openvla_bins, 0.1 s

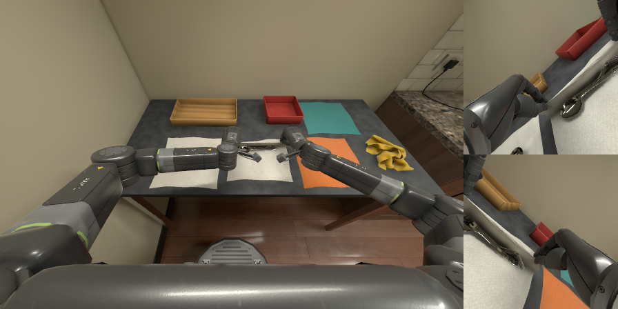R 237 -62 707, 0 14 99, -18 -97 14, 0, tips 15 42 126, 22 51 126, 2 48 125, -13 47 121, -28 49 109. L 17 -63 709, 0 15 99, -18 97 -14, 0, tips 16 -40 125, 21 -51 126, 8 -48 125, -12 -47 122, -28 -49 109. Base. Head 0 53. Camera 593, 0 -60 -80

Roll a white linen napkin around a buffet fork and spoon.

128 131 128 130 128 128 1 128 128 128 128 128 128 128 128 128 128 128 128 128 128 128 128 130 127 130 128 128 0 128 128 128 128 128 128 128 128 128 128 128 128 128 128 128 128 128 128 128 128
